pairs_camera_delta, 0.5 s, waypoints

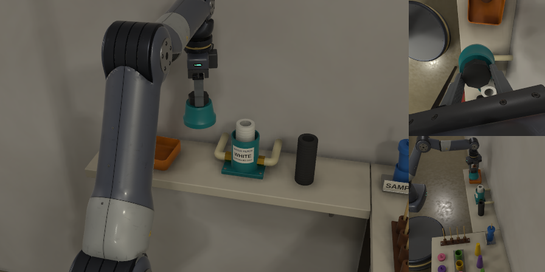R -12 -97 1191, 3 84 55, -2 -55 84, 48. Camera 789, -3 -84 -54

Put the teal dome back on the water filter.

position x=+99 y=-11 z=-1 rotation rx=-0.7 ry=-20.4 rz=-13.6 grip=-10
